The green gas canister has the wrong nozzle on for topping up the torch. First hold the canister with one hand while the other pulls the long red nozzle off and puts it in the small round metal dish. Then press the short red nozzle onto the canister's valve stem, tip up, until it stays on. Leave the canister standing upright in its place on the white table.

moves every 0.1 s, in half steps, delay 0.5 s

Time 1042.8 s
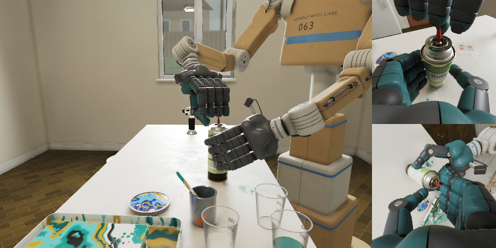C513 R518537452528578444541438433030t500471680i543527684m514527684r486527684l457527684e558493549 L529566445422547542548500588059t500552680i543468683m514467683r486468683l457468683e644500459

hold
R504504501
R506506502
R506506502
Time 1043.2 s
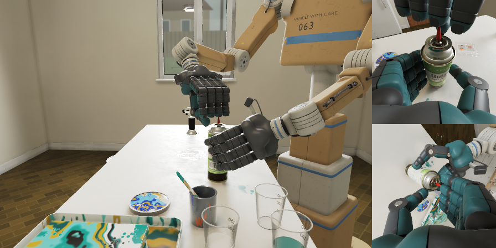C513 R518538452528578444540437433030t500471680i543527684m514527684r486527684l457527684e558493549 L529566445422547542548500588059t500552680i543468683m514467683r486468683l457468683e644500459

R505508504
Rm500496498 Lm500508498
hold
hold
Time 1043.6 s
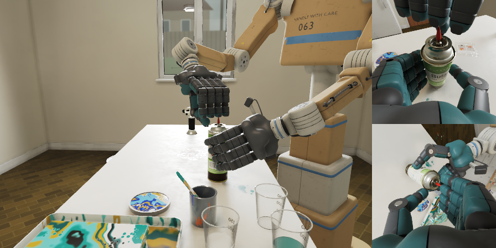C513 R518538452528578444540437434030t500471680i543527684m514527684r486527684l457527684e557493549 L529566445422547542548500588059t500552680i543468683m514467683r486468683l457468683e644500459

hold
Rm500495498
hold
hold
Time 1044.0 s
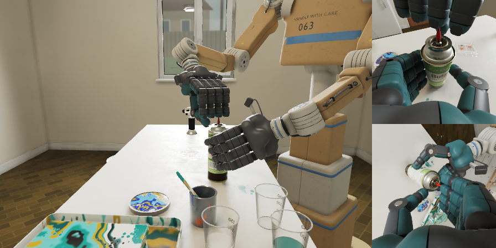C513 R518538452528578444540437434030t500471680i543527684m514527684r486527684l457527684e558493549 L529566445422547542548500588059t500552680i543468683m514467683r486468683l457468683e644500459

hold
R505508505
Rm500494498
hold
R505508504
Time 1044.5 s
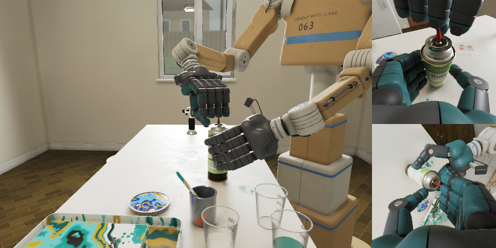C513 R518538452528578444540437434030t500471680i543527684m514527684r486527684l457527684e558493549 L529566445422547542548500588059t500552680i543468683m514467683r486468683l457468683e644500459

hold
hold
hold
Rm500493498
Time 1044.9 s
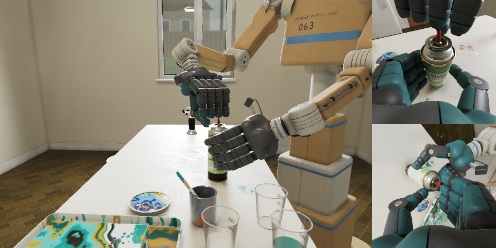C513 R518538452528577444540437434030t500471680i543527684m514527684r486527684l457527684e558493549 L529566445422547542548500588059t500552680i543468683m514467683r486468683l457468683e644500459

hold
hold
R505510505
hold
